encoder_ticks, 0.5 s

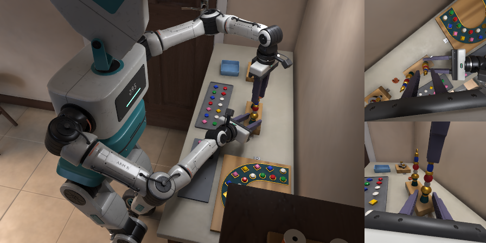R joints 63 1 -86 75 -145 16 29, 519 285 53, 37 87 -31, 92 -39 0, 46. L joints 103 45 -87 81 97 -104 -164, 521 289 171, 0 0 -100, -35 -94 0, 36. Torso joints 320. Base. Camera 590 -728 990, -25 67 -70, 94 35 0
2762,2056,1064,2904,399,2231,2380,46,3218,2563,1061,2971,3152,869,188,36,320,0,0,2048

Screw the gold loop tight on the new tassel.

2745,2229,1117,3165,378,2331,2400,46,3332,2529,1036,2925,3223,799,190,36,320,0,0,2048
